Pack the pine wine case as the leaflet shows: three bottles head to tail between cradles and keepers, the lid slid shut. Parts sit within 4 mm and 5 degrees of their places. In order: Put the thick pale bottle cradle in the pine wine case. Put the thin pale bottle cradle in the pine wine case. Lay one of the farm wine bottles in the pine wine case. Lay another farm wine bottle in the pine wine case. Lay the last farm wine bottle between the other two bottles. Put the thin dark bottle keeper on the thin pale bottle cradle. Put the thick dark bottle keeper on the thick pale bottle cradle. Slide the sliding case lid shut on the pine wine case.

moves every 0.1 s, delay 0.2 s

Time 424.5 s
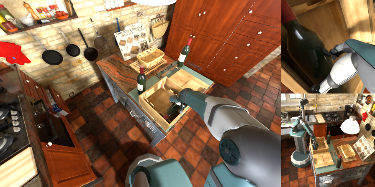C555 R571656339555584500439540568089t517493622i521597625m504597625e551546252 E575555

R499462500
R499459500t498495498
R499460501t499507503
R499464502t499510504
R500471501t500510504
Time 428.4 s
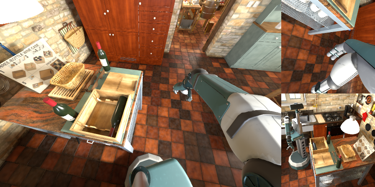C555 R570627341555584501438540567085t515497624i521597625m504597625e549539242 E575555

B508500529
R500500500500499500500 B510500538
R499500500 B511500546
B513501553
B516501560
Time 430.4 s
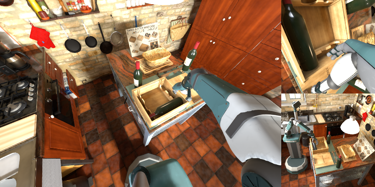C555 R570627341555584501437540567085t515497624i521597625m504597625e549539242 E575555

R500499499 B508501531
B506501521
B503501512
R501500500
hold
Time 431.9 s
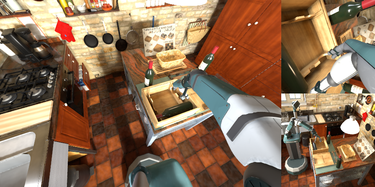C555 R566626345542591498456522587096t515492624i521603625m504603625e548538241 E575555

R494498506507514509500
R494497506508514509500
R494497506508514509500
R494498505507514510500
R494498506507513510500
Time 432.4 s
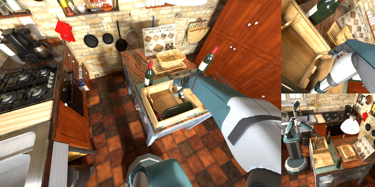C555 R563624348526597502479504598096t515491624i521603625m504603625e548537239 E575555

R494498506508513510500
R494498505508513511500
R495497505508512511500
R495497505508512511500
R495498506508512511500
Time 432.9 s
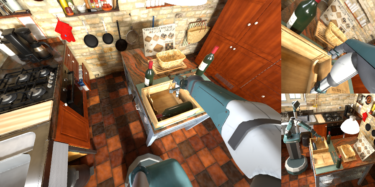C555 R559623352507599511505488599096t515491624i521603625m504603625e547537238 E575555

R494498505507511512500
R494499505507511512500
R495498505508511512500
R495499505508511513500
R495499505508510513500
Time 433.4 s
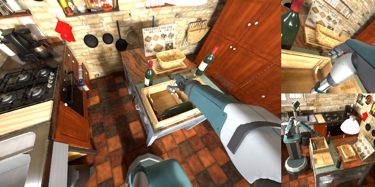C555 R555622355489596526530479593096t515491624i521603625m504603625e547536237 E575555

R495499505508510513500
R494499505508510514500
R494499505507509514500
R494499505507509514500
R494499505508508514500
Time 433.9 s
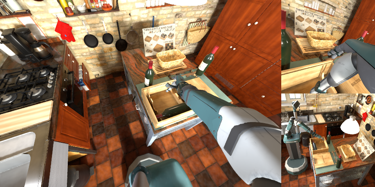C555 R551621359471586543553478582096t515491624i521603625m504603625e546537238 E575555

R494500504508508514500
R494500505508508515500
R495499505508507515500
R495500505507507515500
R494501506507506515500
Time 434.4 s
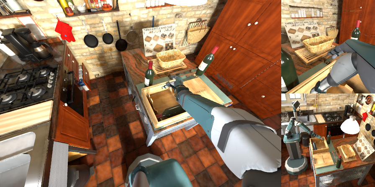C555 R548620362457568559570484569096t515491624i521603625m504603625e546538240 E575555

R491504509507505515500
R487510512507504515500
R482519518506502513500
R479527523504500509500
R479530523502498505500
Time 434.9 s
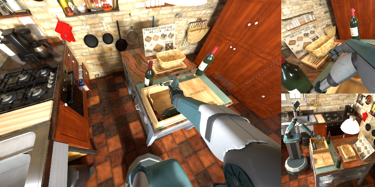C555 R541624369446546570579498562096t515491624i521603625m504603625e544543249 E575555

R480529521501497502500
R485522515
R491514510501498500500
R496507505
hold
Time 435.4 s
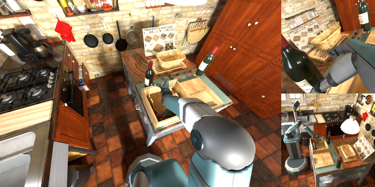C555 R531637379441542569576500565096t515491624i521603625m504603625e542554262 E575555

hold
hold
R495503504
R490506509499498500500
R485509513499498500500
R483510516500497500500
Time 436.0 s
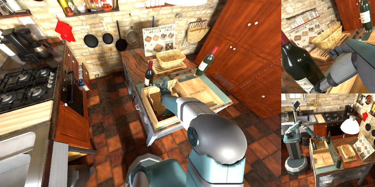C555 R529639381441542569576500566096t515491624i521603625m504603625e541556264 E575555

R484511517
R485511517500498500500
R487509514500498500500
R490507510
R495504505500499500500
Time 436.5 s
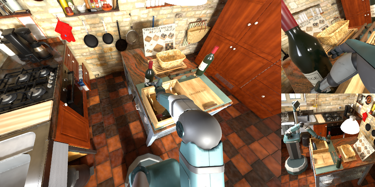C555 R520644389437543565572500569096t515491624i521603625m504603625e537565271 E575555

hold
R500499500
hold
hold
hold
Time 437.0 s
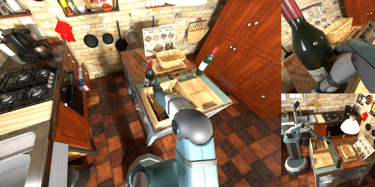C555 R518646391437543565572500570096t515491624i521603625m504603625e537566272 E575555

Rt500505500i500497500m500494500
hold
Rt500505500i500496500
Rt500504500i500496500m500495500
Rt500505500i500495500m500495500
Rt500505500i500496500m500495500
Rt500505500i500496500m500495500
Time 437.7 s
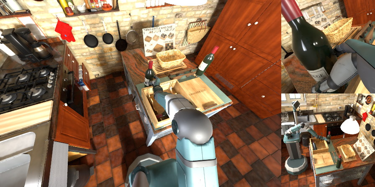C555 R518646391437543565572500570083t515498624i521597626m504595625e537566272 E575555

Rt500505500i500496500m500495500
Rt500505500i500496500m500500501
Rt500505500i500496500m500501500
Rt499500500i500501500m500499500
Rt500511500i500493500m500494499
Rt501524498i499484500m500489499
Rt502534495i499477499m500487499
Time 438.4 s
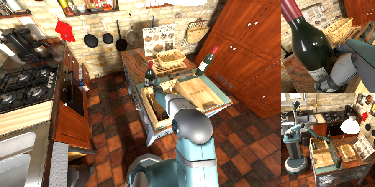C555 R518646391437543565572500570068t515508624i521590625m504591625e537566272 E575555

hold
Rt502534494i499476498m501486498
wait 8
R500493500
R500485500
R501474500
R502465499t508534495m501486499
R502455497t511534495i500478499
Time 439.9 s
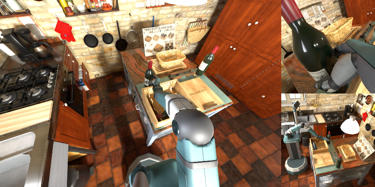C555 R518643391437543564572501570067t510508624i520589625m504591625e537564269 E575555

R501451498
R500449499
R501452498
R506455494501501500500
R514460488501502500500
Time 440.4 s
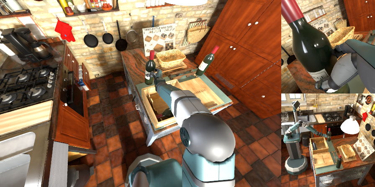C555 R518620391437543565572501570067t513507624i520589626m503590625e538553260 E575555

R525474481501504500500
R533488477500505499500
R535497476500504496500
R531498478500502492500
R521499484499499488500
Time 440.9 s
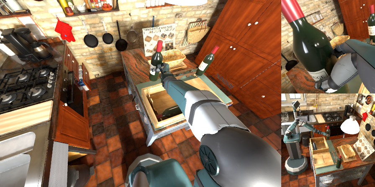C555 R531607384441544568576499565067t514507625i520589626m503590625e542544250 E575555

R511499491499497486500t508535494i500478498m500487498
R506500495499496486500
R505500496498495485500
R505499495498495485500
R504498495499495486500
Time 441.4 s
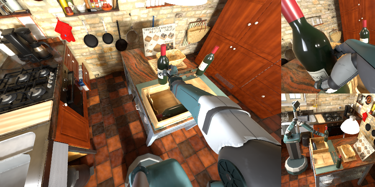C555 R540609378451557566571483568067t515507625i520588626m502589625e544541246 E575555

R503499496499495486500
R504499496499495486500
R504499495498495486500
R504499495498494486500t503536494m501489499
R503499495499494486500
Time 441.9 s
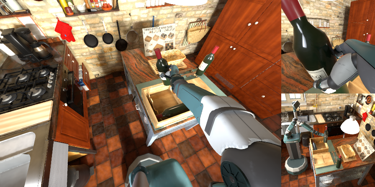C555 R542611376463571559557467575067t517506625i520588625m502588625e545541245 E575555

R503499495499494486500
R504499495498494486500
R504498495498494486500
R504498495499494486500
R503499495499494486500
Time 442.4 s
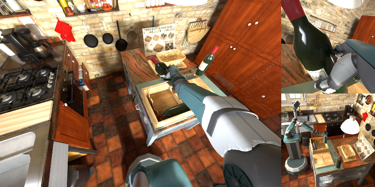C555 R545613374478582553538457582067t516506625i520588625m503588625e545541245 E575555

R503499496498494486500t502536494m501489499
R503499496498494486500
R503499495499494486500
R503499495499494486500t500536494
R503499495498494486500
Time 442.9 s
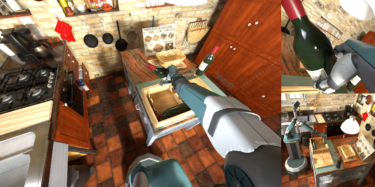C555 R547615373495587549515452586067t517506625i520588625m503588626e545540245 E575555

R503500495498494487500
R503500495498494487500
R504500495498494486500
R504499495499494486500
R503500494499494486500
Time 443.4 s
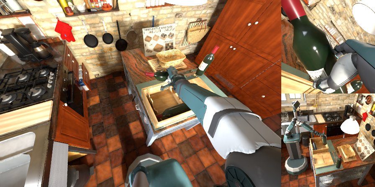C555 R550617371512587547492454588067t517506625i521588626m503588626e545540244 E575555

R502503495498494487500t499536493m501490498
R502508495498494487500
R503517496499495490500
R502524497500497493500
R501523497500498496500
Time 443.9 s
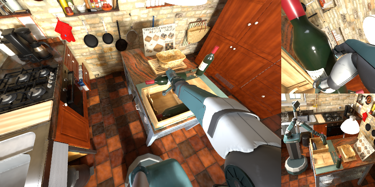C555 R552622370529584547471461587067t517506625i521588626m504588626e545541246 E575555

R500515498
R500505498t498536494i500480499
R500499497500500500500
hold
hold
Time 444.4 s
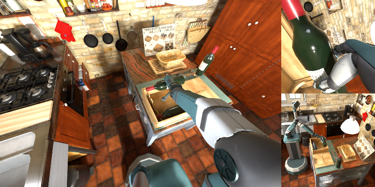C555 R553632369532582548467462587067t517506624i522588626m504588625e545544250 E575555

hold
hold
R500495498
R500494498
hold
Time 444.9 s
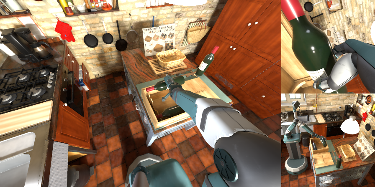C555 R553632369532582547467463587067t516506624i522588626m504588625e545544250 E575555

hold
hold
R500499497502501500500
R501503496505501501500
R501507495507502502500
